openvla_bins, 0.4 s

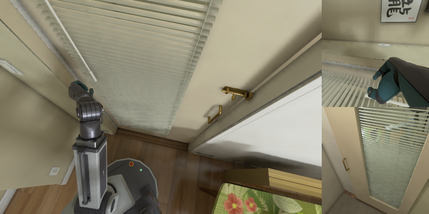R -362 -87 697, 4 -46 89, -98 -21 -6, 9, tips 15 27 122, 16 65 123, 6 36 87, -9 32 78, -19 32 71. Camera 1787, 5 -42 -91

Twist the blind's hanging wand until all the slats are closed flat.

140 119 123 152 135 99 17 128 128 129 127 132 128 128 128 128 128 127 128 128 128 129
